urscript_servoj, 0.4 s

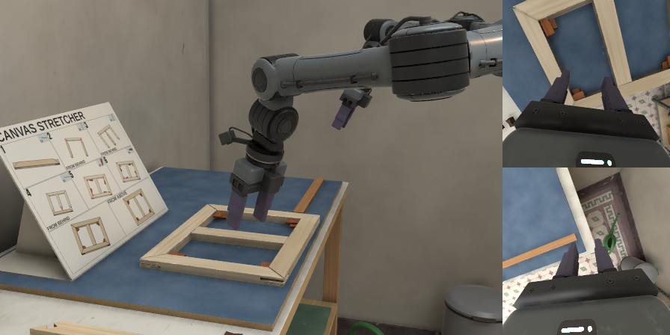R joints 92 44 -91 103 -74 -19 -39, 577 -210 182, 42 4 -90, 9 -100 0, 32. L joints 72 81 -81 104 -65 -8 -84, 472 466 103, 29 -6 -96, -25 -97 -2, 60. Torso joints 456. Base. Camera -83 1345 460, 51 -82 -24, -85 -53 1
servoj([1.6045, 0.7760, -1.5912, 1.8031, -1.2968, -0.3251, -0.6758]) # right
rq_move(168) # right
servoj([1.2614, 1.4069, -1.4135, 1.8141, -1.1413, -0.1404, -1.4653]) # left
rq_move(93) # left
set_torso([0.456])
set_base([0.000, 0.000, 0.0000])

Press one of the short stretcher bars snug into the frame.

servoj([1.2193, 1.4475, -1.3930, 1.7341, -1.0571, -0.2460, -1.1531]) # left
rq_move(85) # left
